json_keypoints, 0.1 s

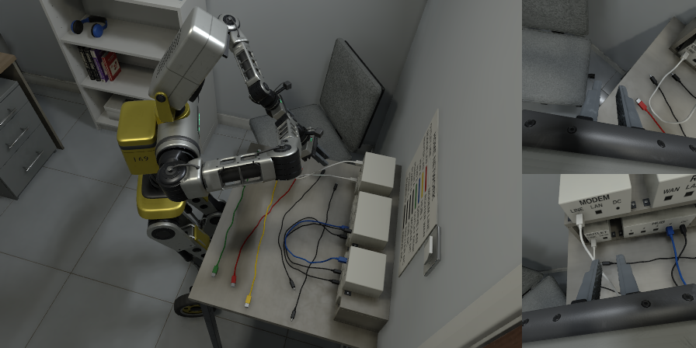R 538 -12 195, 68 -22 -69, -31 -95 0, 23. L 455 220 184, 64 7 -77, 12 -99 0, 23. Base. Camera 196 -890 1285, 8 61 -79, 99 -11 1
{"right": {"points": [455.9, 14.9, 278.4, 544.7, 8.5, 195.1, 531.4, -32.1, 194.9]}, "left": {"points": [378.5, 210.7, 276.0, 457.5, 198.5, 184.0, 452.4, 240.9, 183.9]}, "base": [0.0, 0.0, 0.000]}

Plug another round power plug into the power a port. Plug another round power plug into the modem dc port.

{"right": {"points": [416.1, 3.2, 288.4, 505.0, -1.6, 205.1, 492.4, -42.4, 204.9]}, "left": {"points": [378.4, 210.6, 276.1, 457.4, 198.4, 184.1, 452.3, 240.9, 184.1]}, "base": [0.2, 0.0, 0.000]}
